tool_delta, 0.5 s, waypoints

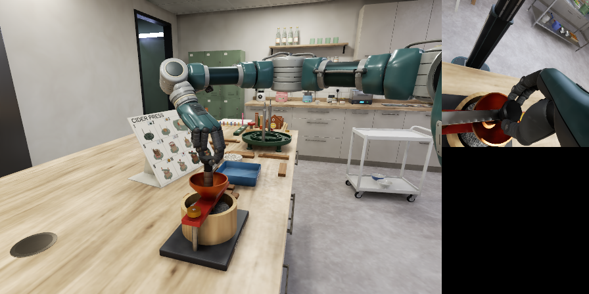R -34 194 585, 1 100 0, 71 -1 -71, 30, tips 17 25 124, 24 69 125, 6 70 125, -10 43 56, -22 42 51. Base. Camera 415, 0 27 96, 100 1 0

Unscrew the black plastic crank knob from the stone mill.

R497500498499501403484t498532488i497483495m500485495r500500500l500500500 B500500500
